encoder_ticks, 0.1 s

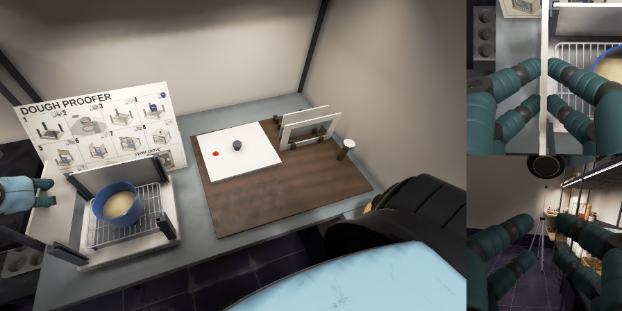R joints -18 21 -68 103 -14 29 88, 149 172 168, 27 92 29, 94 -31 13, 16, tips 18 -16 131, 19 16 131, -19 16 131, -19 -16 131. L joints 41 47 -39 116 -133 88 -58, 532 203 224, 48 -9 -87, -24 -97 -3, 0, tips 19 7 130, 19 -7 131, -19 -7 131, -19 8 131. Torso joints 865. Base. Head -32 52. Camera 116 -38 659, 53 -33 -78, -52 -85 0
1846,2285,1274,3222,1884,2380,3045,16,18,-16,131,19,16,131,-19,16,131,-19,-16,131,2512,2580,1604,3366,531,3052,1386,0,19,7,130,19,-7,131,-19,-7,131,-19,8,131,865,0,0,2048,1689,2636

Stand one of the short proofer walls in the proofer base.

1846,2285,1274,3221,1884,2381,3045,16,18,-16,130,19,16,130,-19,16,130,-19,-17,130,2467,2585,1583,3353,494,2993,1387,0,19,-8,122,19,19,114,-19,19,114,-19,-19,114,866,0,0,2048,1690,2635
